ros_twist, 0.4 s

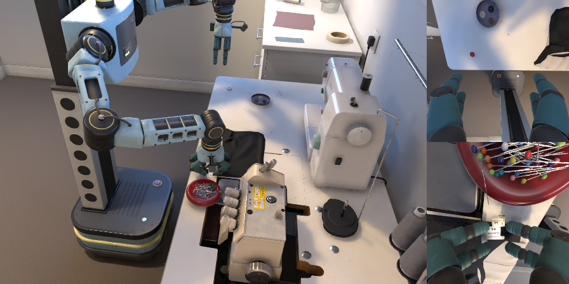R 459 -308 1, -3 17 -98, -98 -19 0, 21, tips 19 -19 109, 19 19 109, -19 18 109, -19 -18 109. L 441 138 218, 0 0 -100, 0 -100 0, 112, tips 19 66 131, 19 -66 131, -19 -66 131, -19 66 131. Camera 571 -1220 839, -9 79 -61, 99 13 3

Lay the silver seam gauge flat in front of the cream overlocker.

right_twist: {linear: {x: -0.001, y: 0.001, z: -0.007}, angular: {x: 0.00, y: 0.00, z: 0.00}}
right_gripper: {position: 0.021}
right_thumb: {thumb_x: 0.000, thumb_y: 0.000, thumb_z: 0.000}
right_index: {index_x: 0.000, index_y: 0.000, index_z: 0.000}
right_middle: {middle_x: 0.000, middle_y: 0.000, middle_z: 0.000}
right_ring: {ring_x: 0.000, ring_y: 0.000, ring_z: 0.000}
left_twist: {linear: {x: 0.000, y: 0.001, z: 0.000}, angular: {x: 0.00, y: 0.00, z: 0.00}}
left_gripper: {position: 0.112}
left_thumb: {thumb_x: 0.000, thumb_y: 0.000, thumb_z: 0.000}
left_index: {index_x: 0.000, index_y: 0.000, index_z: 0.000}
left_middle: {middle_x: 0.000, middle_y: 0.000, middle_z: 0.000}
left_ring: {ring_x: 0.000, ring_y: 0.000, ring_z: 0.000}
